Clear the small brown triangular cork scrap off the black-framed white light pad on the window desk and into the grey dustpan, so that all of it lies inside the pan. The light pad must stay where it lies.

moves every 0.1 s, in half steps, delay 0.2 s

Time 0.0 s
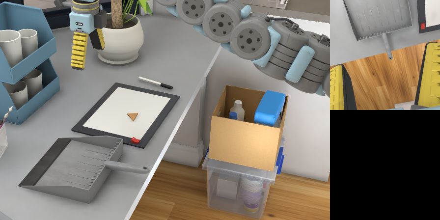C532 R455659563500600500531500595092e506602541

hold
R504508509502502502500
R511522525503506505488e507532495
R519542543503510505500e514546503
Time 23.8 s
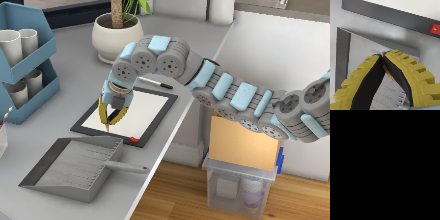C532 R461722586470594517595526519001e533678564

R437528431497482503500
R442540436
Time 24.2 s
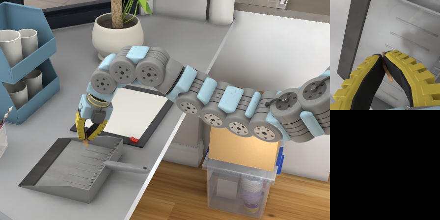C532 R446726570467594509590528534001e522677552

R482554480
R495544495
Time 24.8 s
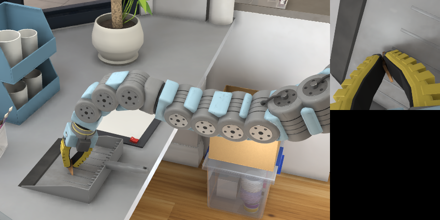C532 R438741561467594508589529534001e515679541

hold
R504500501500500500512
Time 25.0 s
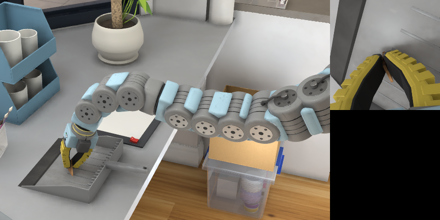C532 R438741561466594508589529534001e515680541

R505500503500500500532
R511502506
R515502505500500500530
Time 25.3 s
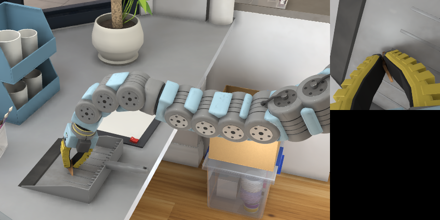C532 R438741561466594508589529534007e515680542

R521504507
R519498508500500500508
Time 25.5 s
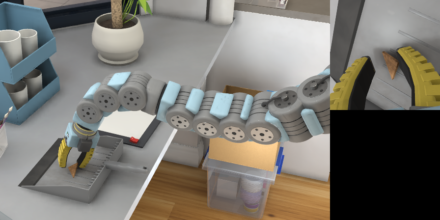C532 R439741561466594508589529534039e516681542

R509480504
R504462501500500498507
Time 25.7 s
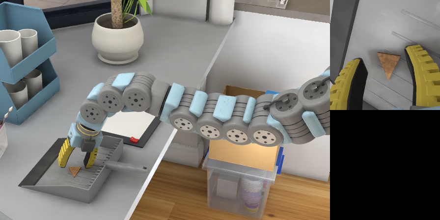C532 R441742562466594509589529534056e519683544

R504440499
R511424496498500500507
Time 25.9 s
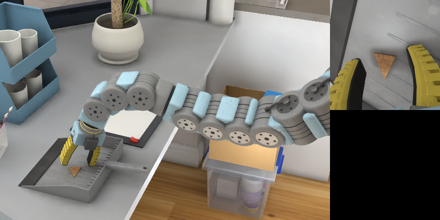C532 R443739563466594509589529535060e520684545

R521420496
R528420496500500498507
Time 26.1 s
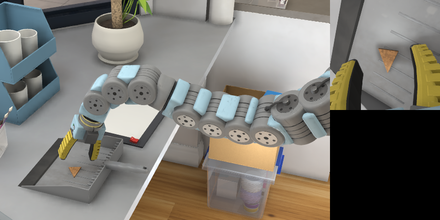C532 R443733562466594509589529535067e520681546

R539426492e523458517
R547432490498500498507e533456526
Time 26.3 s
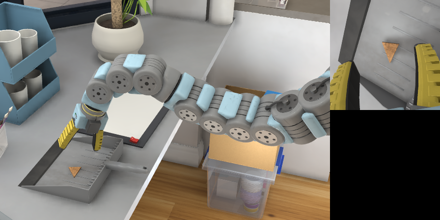C532 R445724562466593509589530534075e522678548

R552444489e538470533
R551456491498500500503e535482538
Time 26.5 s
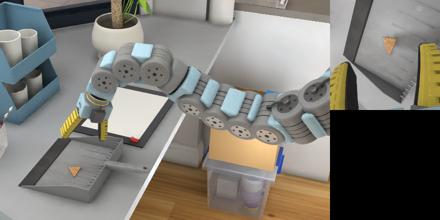C532 R449715561466594509589529535082e525674551

R552470487498500498500e535484534
R545480491e530486529
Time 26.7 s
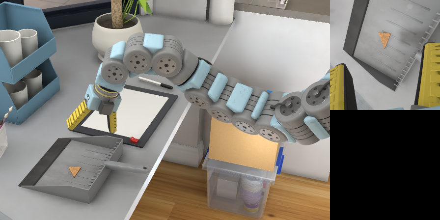C532 R455709560466593509589529535089e529671555

R524488493e515486514
R508496500e503492505
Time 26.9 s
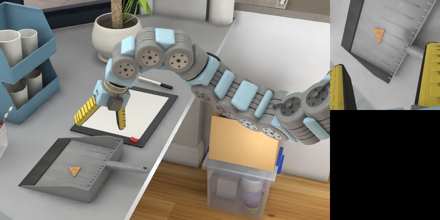C532 R461705558466593509589529535092e534670559

Re498500502
hold
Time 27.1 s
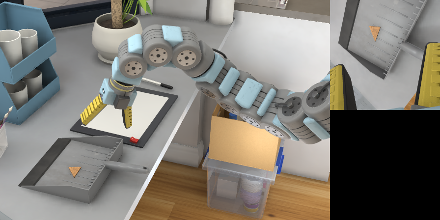C532 R464704558466594509589529535092e536668560

hold
hold
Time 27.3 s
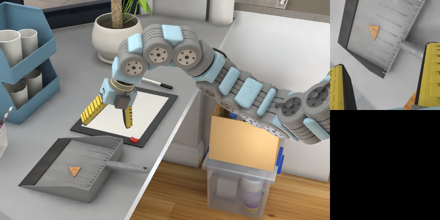C532 R464704558466594509589529534092e536668561

hold
hold
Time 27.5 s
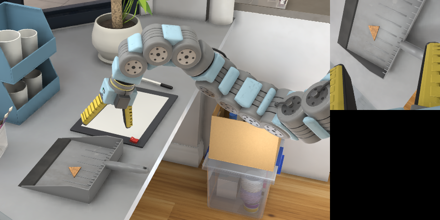C532 R464704557467594509589529534092e536668561

hold
hold
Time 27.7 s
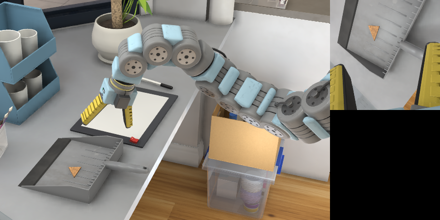C532 R464704558467594508589529534092e536668561

hold
hold
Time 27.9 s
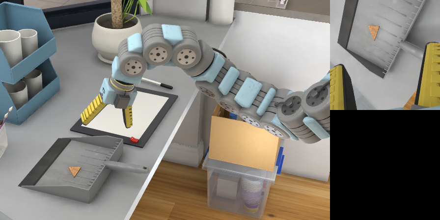C532 R464704557467594508589529534092e536668561

hold
hold
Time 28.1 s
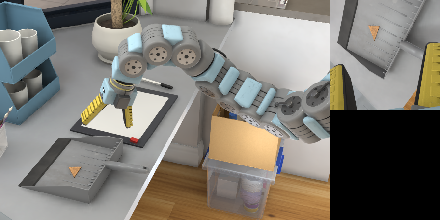C532 R464704557467594508589529534092e536668561

done
